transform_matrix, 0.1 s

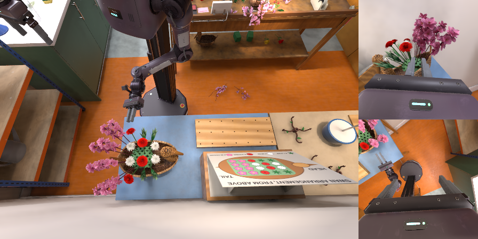R 402 -190 537, 0 -1 -100, 0 -100 1, 110. L 464 112 163, 95 30 0, 26 -83 -49, 15. Base. Camera 659 493 960, -34 -16 -92, -39 92 -2
right matrix: 1.000 0.000 0.000 0.402 0.000 -1.000 -0.006 -0.190 0.000 0.006 -1.000 0.537; gripper: 0.110
left matrix: 0.147 0.260 0.954 0.464 -0.467 -0.832 0.299 0.112 0.872 -0.490 -0.001 0.163; gripper: 0.015
base: 0.000 0.000 0.000

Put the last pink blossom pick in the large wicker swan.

right matrix: 1.000 -0.001 0.001 0.401 -0.001 -1.000 -0.005 -0.193 0.001 0.005 -1.000 0.536
left matrix: 0.164 0.358 0.919 0.444 -0.472 -0.790 0.391 0.099 0.866 -0.498 0.040 0.161; gripper: 0.055
